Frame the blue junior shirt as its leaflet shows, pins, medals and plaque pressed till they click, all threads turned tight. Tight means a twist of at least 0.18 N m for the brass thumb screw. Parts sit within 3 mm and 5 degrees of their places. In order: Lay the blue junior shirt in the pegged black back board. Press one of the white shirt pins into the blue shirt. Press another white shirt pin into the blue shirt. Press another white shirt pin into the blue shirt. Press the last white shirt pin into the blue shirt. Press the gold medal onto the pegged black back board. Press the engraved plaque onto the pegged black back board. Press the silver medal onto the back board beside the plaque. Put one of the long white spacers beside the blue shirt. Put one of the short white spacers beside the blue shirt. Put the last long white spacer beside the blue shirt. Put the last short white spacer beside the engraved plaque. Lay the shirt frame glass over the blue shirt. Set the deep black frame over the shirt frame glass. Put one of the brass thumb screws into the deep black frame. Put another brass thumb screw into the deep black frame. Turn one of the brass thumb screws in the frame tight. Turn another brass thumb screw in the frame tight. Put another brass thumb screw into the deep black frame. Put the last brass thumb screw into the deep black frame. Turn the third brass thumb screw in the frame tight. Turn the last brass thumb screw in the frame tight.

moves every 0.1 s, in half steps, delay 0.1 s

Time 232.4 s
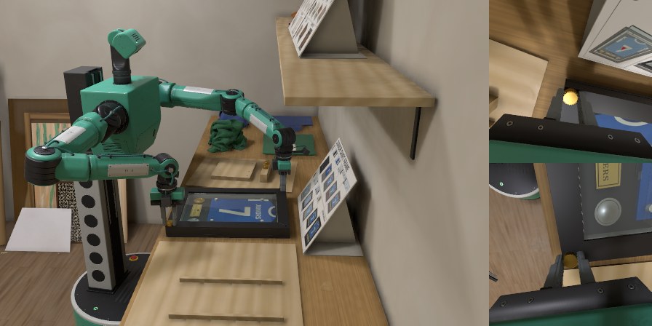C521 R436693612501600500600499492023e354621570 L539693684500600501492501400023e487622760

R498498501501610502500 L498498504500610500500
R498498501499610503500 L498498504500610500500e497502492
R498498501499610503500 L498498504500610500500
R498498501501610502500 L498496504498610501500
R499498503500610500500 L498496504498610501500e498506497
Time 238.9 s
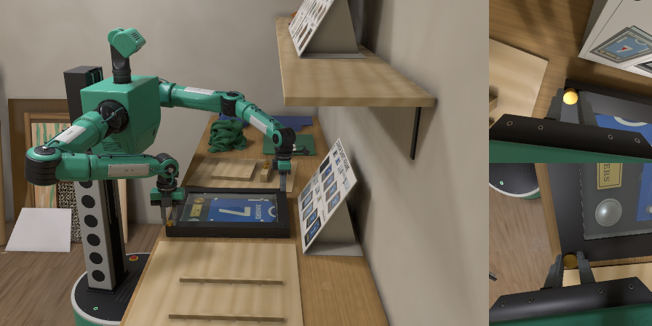C521 R436693612501600500600499493023e354621570 L539693684500600500493500400023e487624761

R498498501501612502500 L498498504500610500500e497504492
R498498501498610501500 L498498504500610500500
R498498501499610503500 L498498504500610500500
R497498502501610502500 L498498504500610500500e497502492
R497498502500610500500 L498498504500610500500
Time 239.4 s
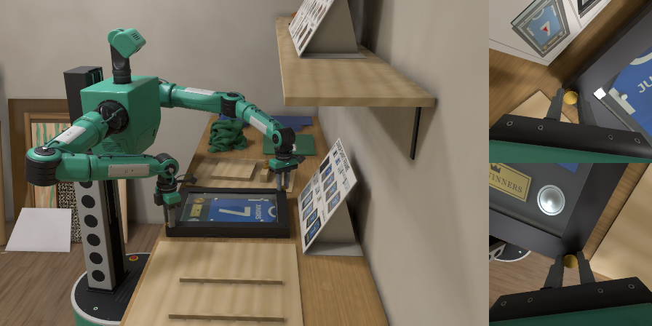C521 R436693612501600500545500411023e354621570 L539693684500600500411500455023e487625761

R497498502501610502500 L498498504500612500500
R497498502501610502500 L498498504500612500500e498502489
R497498502501610502500 L498498504500610500500
R497498502501610502500 L498498504500610500500
R498498504501612502500 L498498504500610500500e498502489
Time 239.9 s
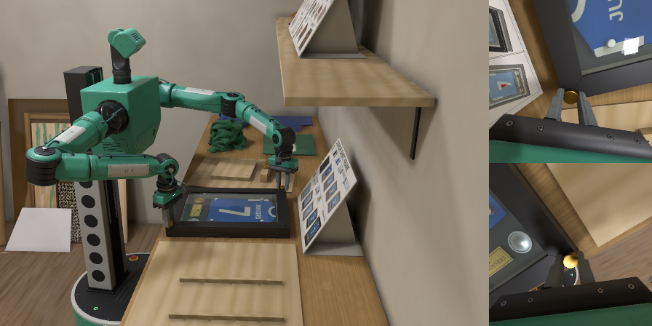C521 R436693612501600500446501416023e354621570 L539693684500600500416500554023e487625761

R498498504500612500500 L498498504500610500500
R498498504500610500500 L499498503500610500500
R498498504500610500500 L499496503500610500500
R498498504501610502500 L499496503499610498500e499500491
R498498504501610502500 L499496503499610498500
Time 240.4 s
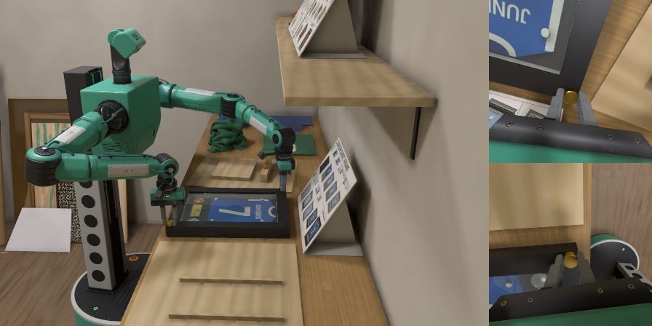C521 R436693612501600500401501513023e354621570 L539693684500600501513499599023e487626761

R498498504500610500500 L499496503500610500500
R498498504500602500500 L499496503500604500500e496500491
R498498504501564502500 L499496503499566498500
R499498503501524502500
hold
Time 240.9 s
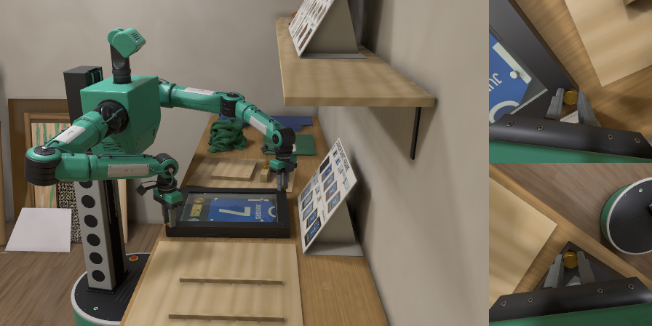C521 R436693612501600500433500574023e354621570 L539693684500600501574499567023e487626761

hold
R499498503500500500510 L499498503500500500510
R499498503500492500500 L499498503500494500500
R499498503501454502500 L497498502498454501500
R498498501500414500500 L497498502497412499500
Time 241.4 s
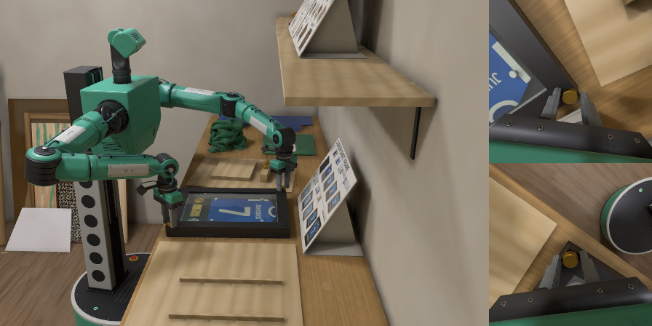C521 R436693612500600500423500564033e354621570 L539693684500600500564500577033e487626761

R497498502500394500500 L497498502500394500500e497500495
R498498504500390500500 L497498502500392500500
R498498501500390500500 L498496501500390500500
R498498501500390500500 L497498502500390500500e499500491
R499498503502390499500 L497498502500390500500
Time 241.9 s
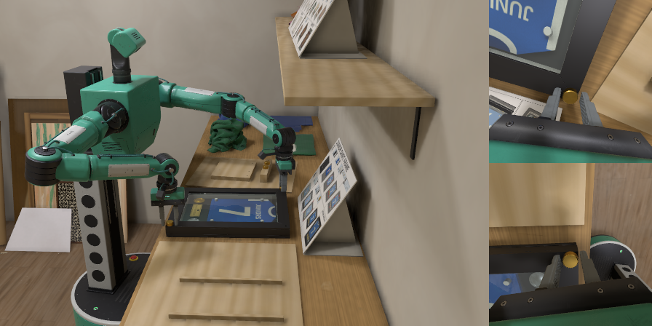C521 R436693612500600500402500479033e354621570 L539693684500600500479500598033e487626762

R499498503502390499500 L498498504500390500500
R497498502500390500500 L498498504500390500500e497500492
R497498502500390500500 L498498501500390500500
R498498501500390500500 L498496501500390500500
R498498501499390498500 L497500502500390500500e498502489
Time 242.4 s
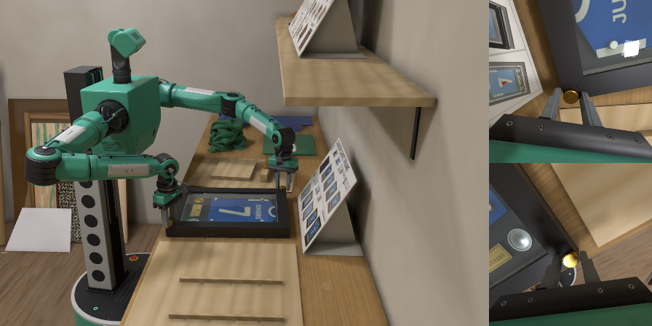C521 R436693612500600501468501405033e354621570 L539693684501600500405501532033e487625761

R499498503499390498500 L498498504498390501500
R498498504500390500500 L498496504498390501500e498496494
R498498501500390500500 L498498504500390500500
R498498501500390500500 L498498501500390500500
R498498501500390500500 L498500501500390500500
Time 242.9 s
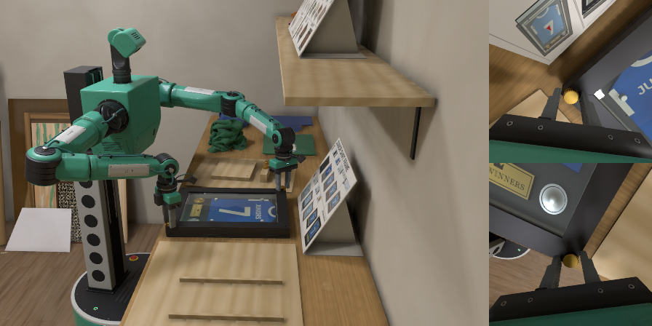C521 R436693612500600501572500431033e354621570 L539693684501600500431501428033e487625761

R499498503500390500500 L499498503500390500500e496498493
R499498503499390498500 L498498504498392501500
R498498504501390497500 L498496504498392501500
R498498504502390499500 L497498502500390500500e496500493
R498498501500392500500 L497498502500390500500
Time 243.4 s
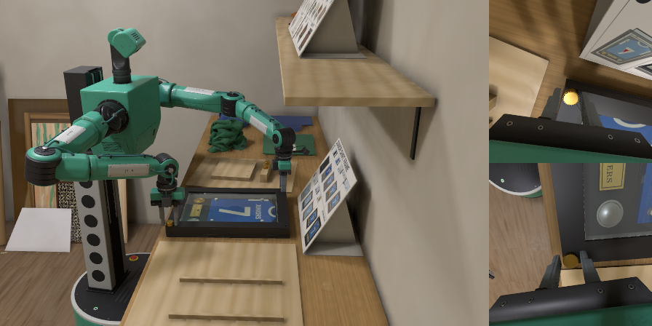C521 R436693612500600501596499526033e354621570 L539693684500600500526500403033e487624761

R498498501500390500500 L498498501500390500500
R498498501500390500500 L499498503500390500500e496498493
R499498503499390498500 L497496502500390500500
R498498504501390497500 L498496504500390500500
R497498502500390500500 L498498504500390500500e497500492
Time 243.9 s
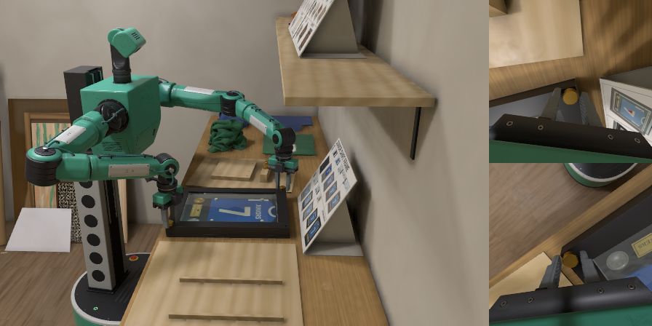C521 R436693612500600500537500593033e354621570 L539693684500600501593500463033e487624761

R498498501500398500467 L499498503500398500466
R501498502500436500500 L498498501499436498500
R499498503500486500500 L497498502499484498500
R499498503500540500500 L498498504500540500500
R499498503500582500500 L498498504500582500500e497502495
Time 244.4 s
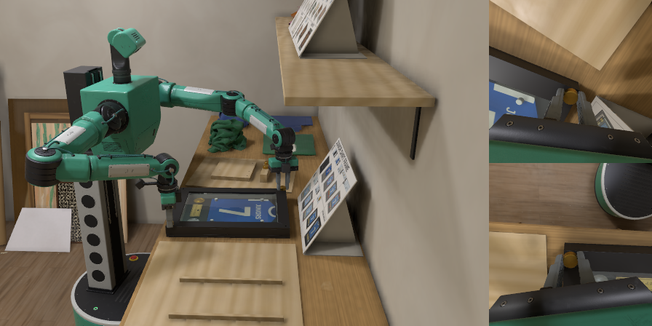C521 R436693612500600500485500599023e354622570 L539693684500600500599500516023e487624761

R499498503500600500500 L499498503500600500500
R499498503500602500500 L499498503500602500500
R498498501500602500500 L498498504500602500500e497500495
R498498501500602500500 L498498504500604500500
R498498501500604500500 L498498504500604500500
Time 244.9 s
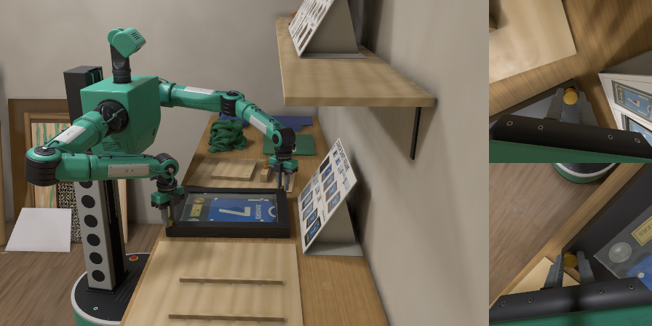C521 R436693612500600501570499572023e354621570 L539693684500600500572500431023e487624761

R498498501498604501500 L498498504500602500500
R498498501498602501500 L498498504500602500500e497500495
R498498501498602501500 L498498504500604500500
R498498501500604500500 L498498504500604500500
R498498501500604500500 L498498504500602500500
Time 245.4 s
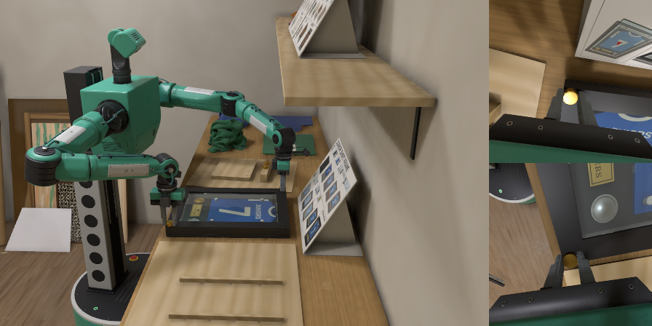C521 R436693612501600500599499484023e354621570 L539693684500600501483501401023e487624761

R498498501501602502500 L498498504500602500500e497502492
R498498501501602502500 L498498504500602500500
R498498501499602503500 L498498504500602500500
R498498501499604503500 L498498504500604500500e497500495
R497498502500604500500 L498496504500604500500
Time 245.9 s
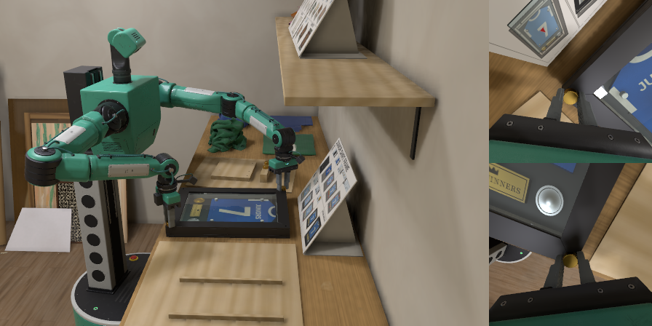C521 R436693612500600500543500410023e354621570 L539693684500600501410500457023e487625761

R497498502500602500500 L498496504500602500500
R497498502501602502500 L498496504500602500500
R497498502501604502500 L498496504500604500500e497502492
R497498502500604500500 L498496504500604500500
R498498504500602500500 L498496504500602500500
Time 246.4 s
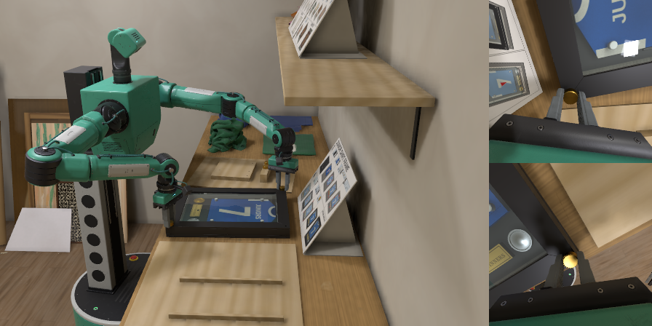C521 R436693612500600500450501414023e354621570 L539693684500600501414500550023e487625761

R498498504500602500500 L498496504500602500500e497502492
R498498504500604500500 L498496504500604500500
R498498504500606500500 L497496502500606500500
R498498504500606500500 L497496502500606500500e496500493
R498498501500606500500 L497496502500608500500
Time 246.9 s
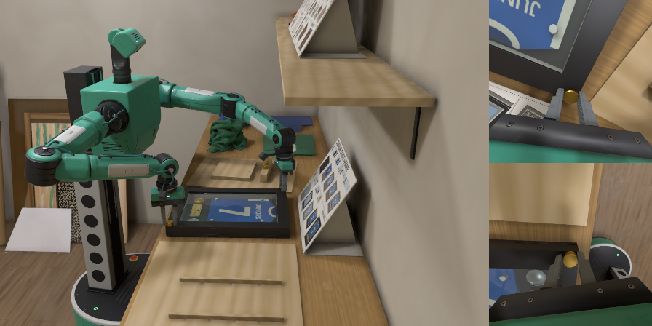C521 R436693612501600500400501500024e354621570 L539693684500600501500499600024e487626761

R498498501500598500500 L497496502500600500500
R498498501500564500500 L495498503500564500500
R498498501500526500500 L498498504
hold
L499498503500502500500
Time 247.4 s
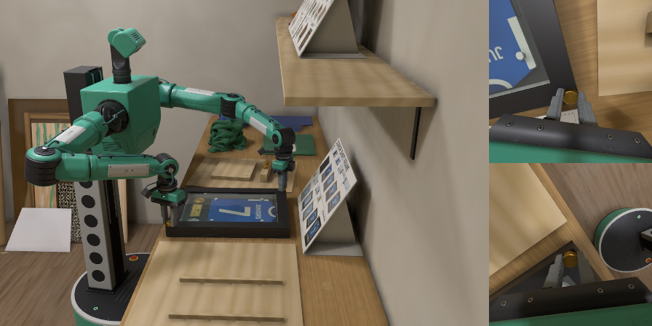C521 R436693612501600501411500545024e354621570 L539693684500600501545499589023e487626761

hold
hold
R498498501500520500500 L499498503499520498500
R498498501500536500500 L499498503499536498500e500496493
R498498504500528500500 L498498504500526500500
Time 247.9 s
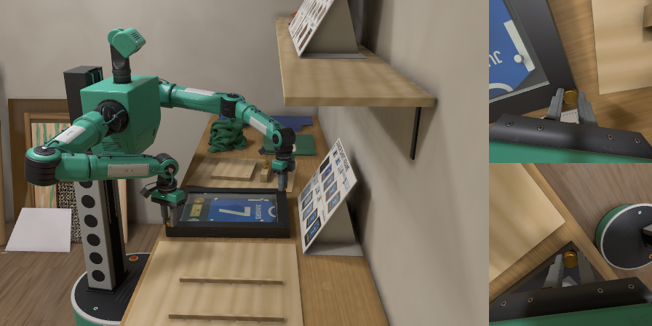C521 R436693612501600501416500554024e354621570 L539693684500600500554499584023e487626761

hold
L498498504500504500500
hold
R499498503500506500500
R499498503500522500500
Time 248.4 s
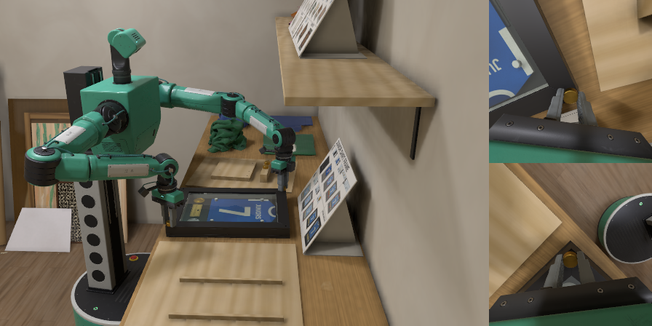C521 R436693612501600501421500561023e354621570 L539693684500600500559500580023e487625761

R499498503500534500500
R498498501498528501500
hold
hold
R498498501500504500516 L498498504500504500517
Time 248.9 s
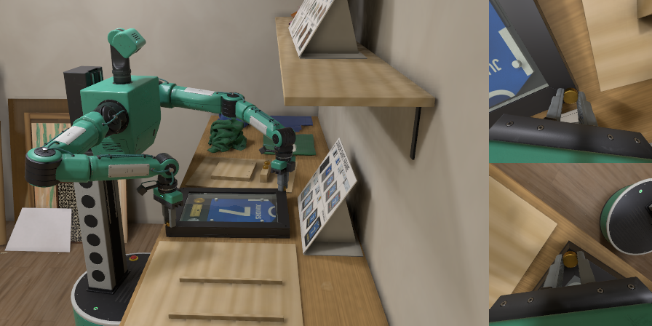C521 R436693612500600500431500573024e354622570 L539693684500600500560500580023e487625761

hold
hold
hold
R498498504500496500500 L497496502500496500500
R498498504500468500500 L497496502500478500500
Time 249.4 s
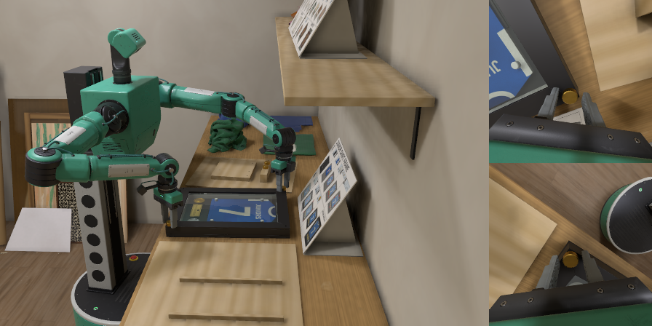C521 R436693612500600500432500573040e354622570 L539693684500600500561500580040e487626761

R499498503500440500500 L497498502500458500500
R498498501500428500500 L498500504500448500500
R498496501502430499500 L499496503500452500500
R498480504502456499500 L498480501500470500500
R499462506500484500500 L497464502
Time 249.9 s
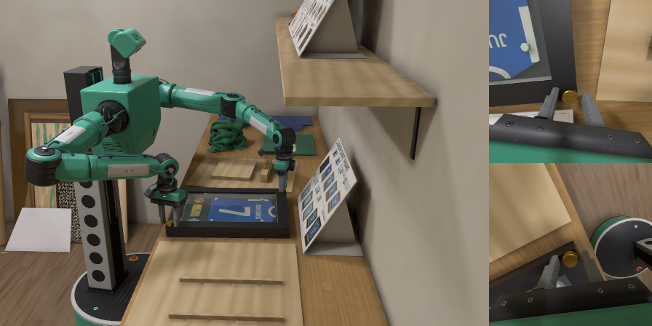C521 R436692612501600501404500527040e353621570 L539692684500600501526499597040e487625761

R505444511 L496454515499498498500e507472517
R509434518500498500504 L493452526500498500504e509470528
R514442524500494500500e527524497 L494462530498494501500e511478531
R517462529500488500500 L494478530498488501500
R521480536500478500500 L494490535500480500500
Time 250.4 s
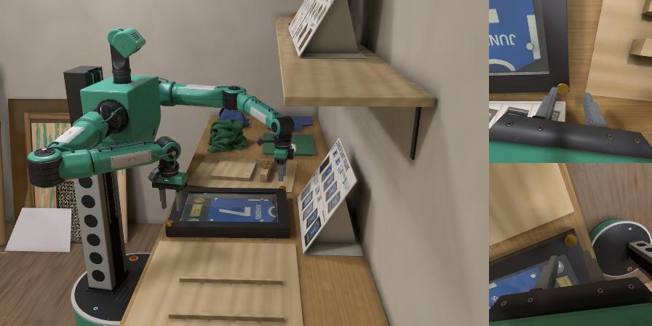C521 R439678617501600501402501521044e358625570 L538682690500600500520500598044e489619770

R522494541500470500500 L492496539500474500500
R527498544500466500500 L488498544500470500500
R528498549498464501500 L489498548500466500500
R528498549500464500500 L490500550500466500500
R529500548500464500500 L490500550500466500500
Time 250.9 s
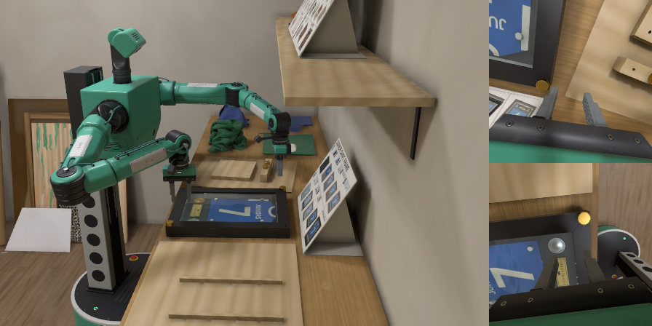C521 R446677627500600501400500492044e371637571 L536682700501600500495500600044e491618781

R529500548499464498500 L489498548500466500500e503494544
R528498549499464498500 L490498550501466502500
R526498547500464500500e565514515 L490498550501466502500
R529498548500464500500e565502512 L488500551500466500500e499500546
R529498548500464500500e562498514 L490498550500466500500e496494545
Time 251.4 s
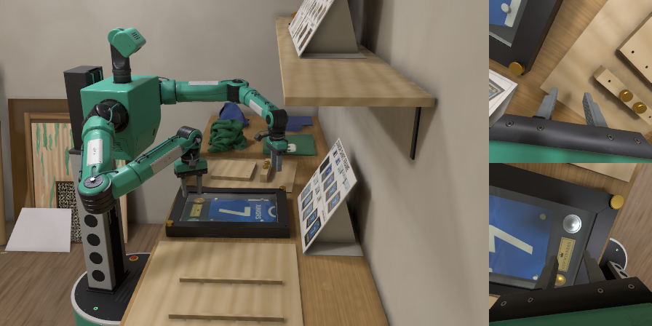C521 R454678640500600500409500459044e388646576 L533682713501600501463500593044e492617795

R528498549500464500500e562494517 L490498550500466500500e497494543
R528498549500464500500e563490519 L489500548500466500500
R529498548502464499500e558486519 L489498548500466500500
R529498548502464499500e557486520 L490498550500466500500
R528498546500464500500e557492525 L490500550500466500500
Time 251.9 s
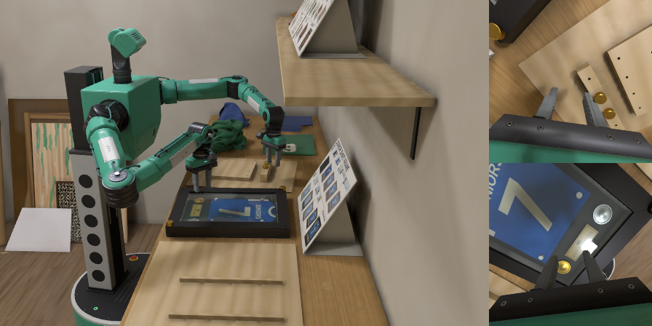C521 R462678652500600501428500431044e405644580 L531682726501600501435500576044e491615808

R528498549500464500500e558490526 L489500548498466501500
R528498549502464499500e556482527 L490498547498466501500
R528498546502464499500 L490498550501466502500
R528498546499464498500 L489498548501466502500
R528500546499464498500 L490500547500466500500
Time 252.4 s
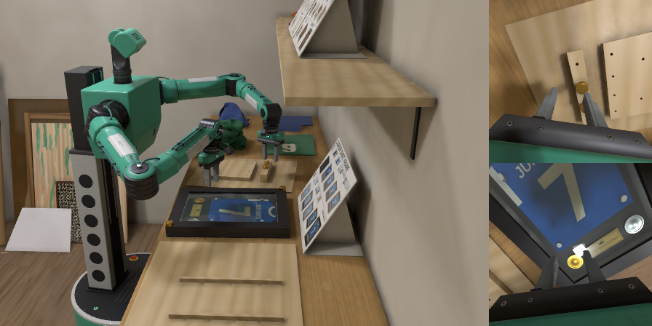C521 R471678665500600501455501410044e420641587 L529682739500600500414500551044e488615821

R528498546500464500500 L490500547500466500500
R527498544500466500500 L490498543500470500500
R524498539502468499500 L489498538500474500500
R518498531502474499500 L492498532500478500500
R512498526500480500500 L494498523500482500500
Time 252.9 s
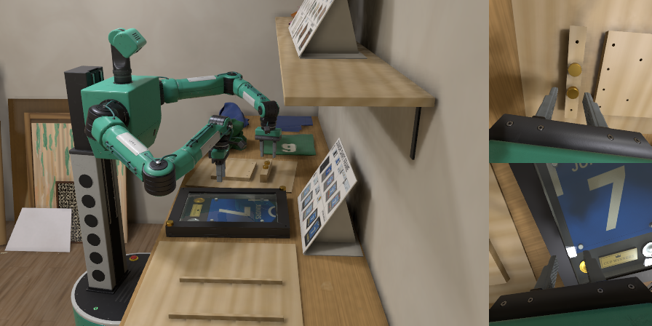C521 R478678677500600501486501401044e432642596 L527682750501600500403501525044e484615832

R509498518500488500500 L496498515502488499500
R507498510500492500500 L498498511502492499500e498492504
L497498507
R498498501
hold
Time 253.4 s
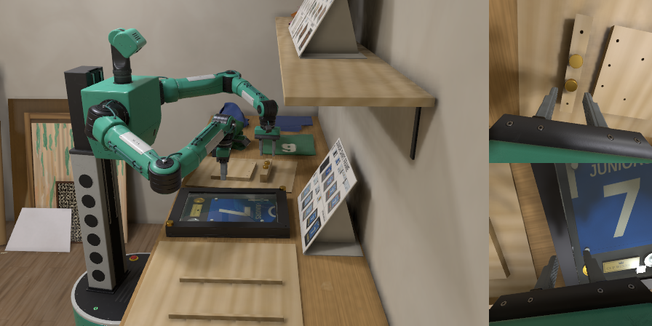C521 R480678680500600500495500400044e436642600 L526682754501600501401501517044e482614835

hold
R498500501
hold
R497500499 L498500497
R496500498 L498500494
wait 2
